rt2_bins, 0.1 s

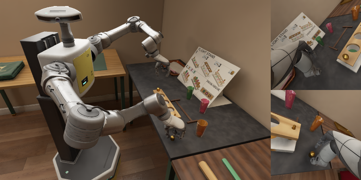R 667 -226 28, 0 0 -100, 100 -2 0, 25, tips 14 22 134, 17 79 136, 6 47 80, -11 44 72. L 582 217 143, 0 0 -100, -100 0 0, 26, tips 14 -21 134, 17 -80 135, 7 -47 80, -11 -43 71. Base. Camera 573 -823 670, -15 83 -54, 98 17 0

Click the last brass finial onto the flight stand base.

0 128 128 125 128 128 128 195 128 128 128 128 128 128 128 128 128 128 128 128 128 128 128 128 128 128 191 128 128 128 128 128 128 128 128 128 128 128 128 128 128 128
